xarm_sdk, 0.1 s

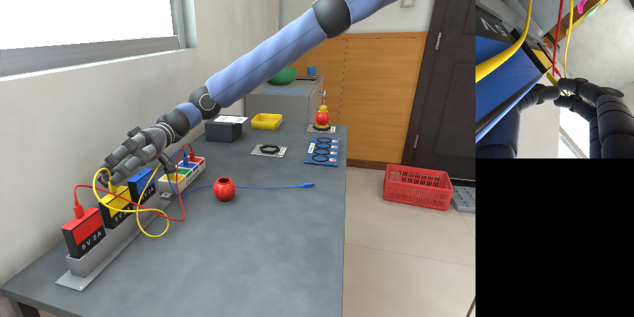R 870 42 137, 4 99 -12, -75 11 65, 0, tips 0 -3 157, 15 14 161, -15 9 157. Base. Camera 456 441 397, 31 -86 -40, -95 -32 -3
arm.set_servo_cartesian([869.7, 42.5, 136.9, 100.3, 48.6, -174.8])
arm.set_gripper_position(0)
arm.move_thumb(0.0, -2.9, 156.5)
arm.move_index(15.2, 13.7, 161.1)
arm.move_middle(-15.2, 8.9, 157.0)
base.move(0.0, 0.0, 0.0)

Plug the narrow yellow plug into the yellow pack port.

arm.set_servo_cartesian([868.4, 42.6, 128.2, 100.2, 48.6, -175.1])
arm.set_gripper_position(2)
arm.move_thumb(0.0, 7.0, 149.6)
arm.move_index(15.2, -4.4, 153.1)
arm.move_middle(-15.2, 4.7, 155.1)
